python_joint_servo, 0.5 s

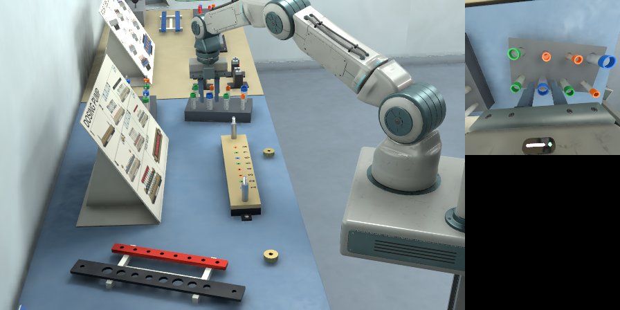R joints 26 62 -12 52 11 66 -148, 648 -358 70, 0 -1 -100, -93 -37 1, 33. Torso joints 501. Base. Camera 64 1327 844, 26 -84 -48, -96 -29 -1
arm.servo_j([0.452, 1.080, -0.215, 0.916, 0.194, 1.158, -2.579])
arm.gripper.move(0.033)
torso.move(0.501)
base.move(0.000, 0.000, 0.000)

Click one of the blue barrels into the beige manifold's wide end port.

arm.servo_j([0.452, 1.083, -0.214, 0.918, 0.194, 1.153, -2.579])
arm.gripper.move(0.000)
